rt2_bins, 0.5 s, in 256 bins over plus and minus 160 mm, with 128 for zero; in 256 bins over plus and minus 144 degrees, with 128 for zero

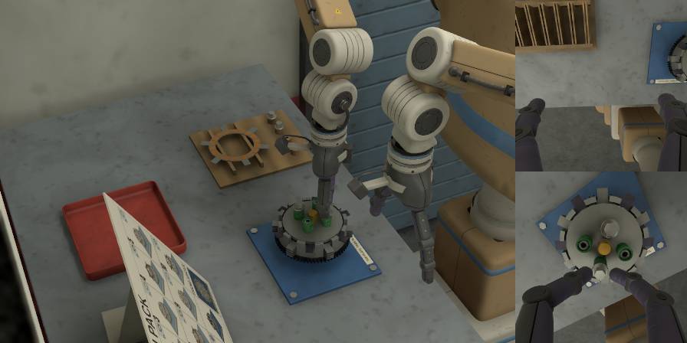R 347 -61 127, -1 0 -100, -57 -82 0, 18, tips 0 -18 146, 0 17 146. L 347 172 249, 0 0 -100, 0 -100 0, 126, tips 0 75 146, 0 -74 147. Base. Camera 862 920 1128, -28 -71 -64, -92 39 -3

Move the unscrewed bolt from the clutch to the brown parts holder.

0 128 128 128 128 128 71 218 128 128 128 128 128 128 128 128 128 128 128 128 0 128 128 128 128 128 128 128 128 128
